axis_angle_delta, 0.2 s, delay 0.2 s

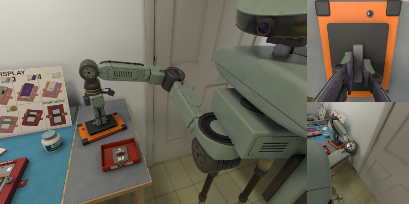R 662 -251 57, 0 0 -100, 52 -85 0, 15. Base. Camera 428 306 495, -3 -85 -52, -100 2 1

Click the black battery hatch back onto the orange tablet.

position: 0.0 -0.1 -0.5; rotation: 0.33 0.21 0.92 0.3; gripper: 0.7
base: 0.0 0.0 0.0
